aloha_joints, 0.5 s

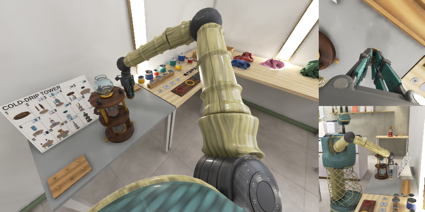R joints 125 41 33 93 -62 -60 10, 804 -353 116, 1 0 -100, 37 -93 1, 11. Torso joints 577. Camera 114 -54 671, 56 -47 -68, -64 -77 0
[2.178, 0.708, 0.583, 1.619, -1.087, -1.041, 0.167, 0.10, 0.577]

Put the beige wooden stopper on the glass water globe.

[2.345, 0.704, 0.614, 1.727, -1.029, -1.157, 0.241, 0.00, 0.578]
